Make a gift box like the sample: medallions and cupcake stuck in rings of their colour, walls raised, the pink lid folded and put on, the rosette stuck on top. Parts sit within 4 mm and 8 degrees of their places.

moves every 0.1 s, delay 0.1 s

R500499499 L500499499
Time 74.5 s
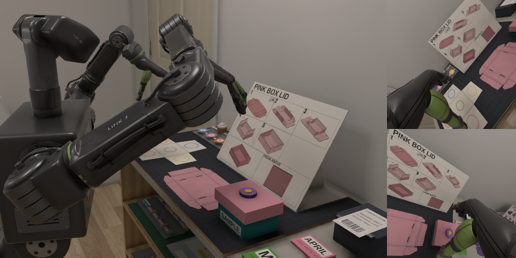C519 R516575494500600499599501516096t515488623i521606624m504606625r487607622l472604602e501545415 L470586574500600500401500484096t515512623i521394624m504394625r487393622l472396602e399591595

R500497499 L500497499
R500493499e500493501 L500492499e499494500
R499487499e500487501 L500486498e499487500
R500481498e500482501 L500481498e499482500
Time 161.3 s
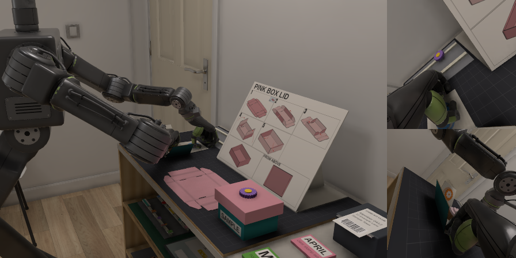C519 R476640583515588545503454589000t521544580i518543623m506543574r490540566l478539560e474586467 L509644602492600495410490458014t517473606i517432607m506457575r490460566l479461560e423593630

Ri502491496 L495492498i500501501
L496486498t500501500
Ri501493496 L495483498i500504499
Ri502492496 L493481497i500505498
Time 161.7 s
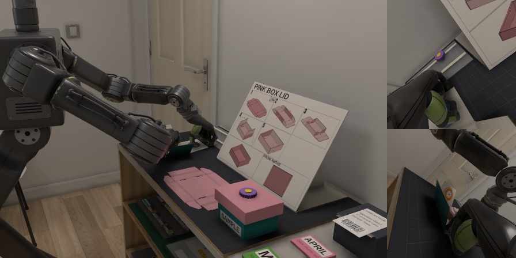C519 R476640583515588545503454589000t521543580i518543623m506543574r490540566l478539560e474586467 L508639601491600495410490458016t517474606i517429609m506457575r490460566l479461560e423592632

Ri501493496 L491479496i500506498
Ri500494497 L487479494499500503500i501507497e501492506
Ri501496498 L482481492497500507500i501507498e503491505
L478485490496500511500i501507498
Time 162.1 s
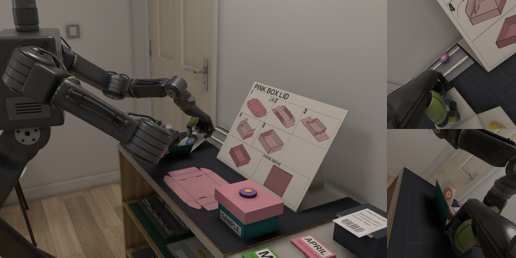C519 R476640583515588545503454589000t521544580i518542622m506543574r490540566l478539560e474585467 L505631599489599494410488458016t517474606i517430608m506457575r490460566l479461560e423589634

L475490488495500512500i501507499
L473495487495501513500
L471498486495501513500i500502502
L472501486495501512500i499498504
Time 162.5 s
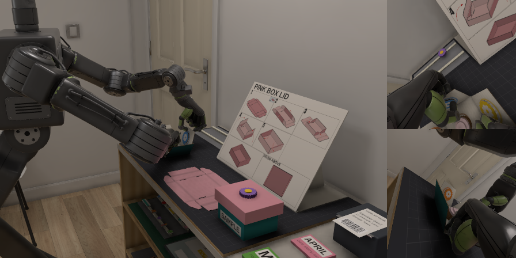C519 R476640583515588545503454589000t521544580i519543622m506543574r490540566l478539560e474585467 L494625595474596487413471459011t517474606i519439604m506457575r490460566l479461560e424588634

L474501487495500511500i499497503
L483499492497500507500i499497502
L499498500500500501500
L513498506502500495500i499498500
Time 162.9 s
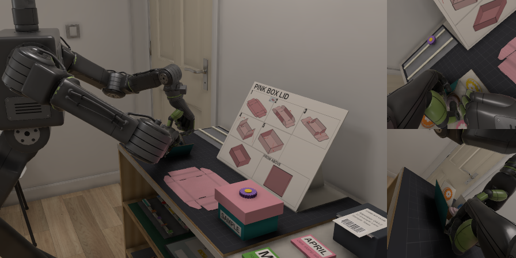C519 R476640583515588545504454589000t521544580i519543622m506543574r490540566l478539560e474585467 L485626590463591482418459461013t517474606i517434608m506457575r490460566l479461560e423589634

L522500510503500492500
L524502511505500490500i499498500
L524505511505500489500i500499500
R500506497 L521507510504500490500
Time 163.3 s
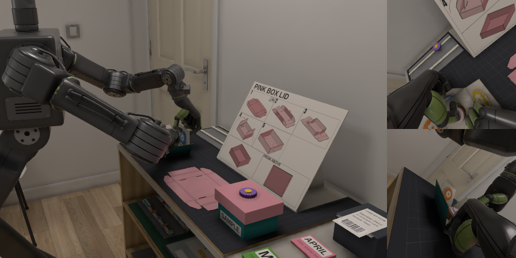C519 R476640583515588545504454589000t521544580i519543622m506543574r490540566l478539560e474585467 L495627595474596488413471459014t517474606i517432608m506457575r490460566l479461560e424588634

R500499497 L516507508504500492500
R500485497 L511501505503500494500
R499468497 L507493503
R497457496i499505503 L506482503e507489502
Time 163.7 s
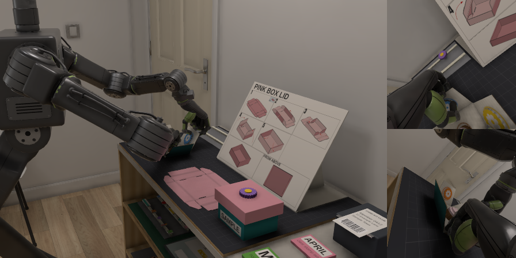C519 R477636582515589544504455589000t521544580i519539621m506543574r490540566l478539560e477580466 L502629598484598492411482458014t517474606i517432608m506457575r490460566l479461560e424588634

R496455495i498508504e513463496 L506472503
R497461495i499508503e511464497 L505471503
R498471496i499503501e507473498 L503476501
R499483497i500502501e503486498 L500486499
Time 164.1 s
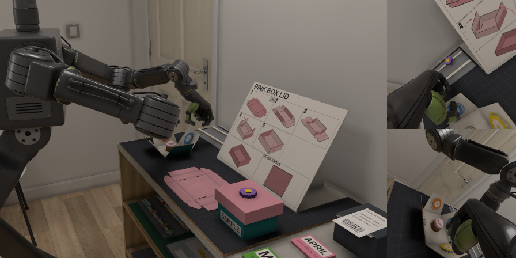C519 R476619580515589543504456589000t521544580i518546624m506543574r490540566l478539560e481566464 L505618600484598492411482458014t517474606i517432608m506457575r490460566l479461560e428583634

Ri499502501e501495500 L499493499
hold
hold
hold
